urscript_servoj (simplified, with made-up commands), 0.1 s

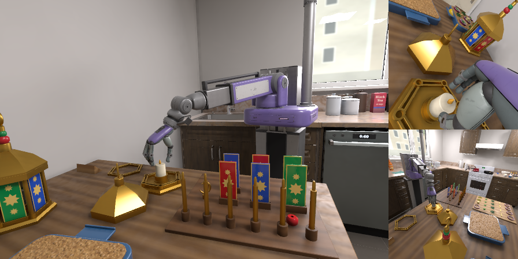R joints 14 84 115 -8 -47 14, 734 -171 946, 0 0 -100, 92 -40 0, 47, tips 15 16 122, 21 78 123, 4 78 123, -12 79 120, -28 80 107. Torso joints 711. Base. Camera 1231 412 1200, -76 -62 -19, -62 78 -6
servoj([0.2396, 1.4633, 0.115, -0.1437, -0.8263, 0.2361])
rq_move(127)
set_thumb([0.015, 0.016, 0.122])
set_index([0.021, 0.078, 0.123])
set_middle([0.004, 0.078, 0.123])
set_ring([-0.012, 0.079, 0.120])
set_little([-0.028, 0.080, 0.107])
set_torso([0.711])
set_base([0.000, 0.000, 0.0000])

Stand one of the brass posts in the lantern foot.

servoj([0.2131, 1.5078, 0.116, -0.1584, -0.8739, 0.2612])
rq_move(169)
set_thumb([0.015, 0.026, 0.122])
set_index([0.021, 0.069, 0.123])
set_middle([0.004, 0.071, 0.123])
set_ring([-0.012, 0.070, 0.120])
set_little([-0.027, 0.072, 0.108])
